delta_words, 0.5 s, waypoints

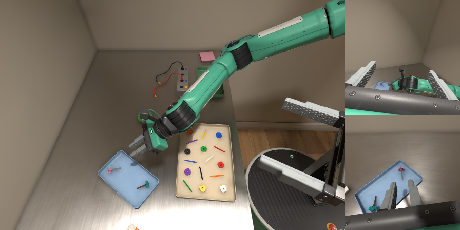R -153 614 320, -77 59 -23, -29 0 96, 24. L 152 261 162, -83 7 55, 55 0 84, 110. Camera 713, -3 80 60, 100 4 0

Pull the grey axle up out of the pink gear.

R left 79 down 79 near 28 ccw 2 L right 0
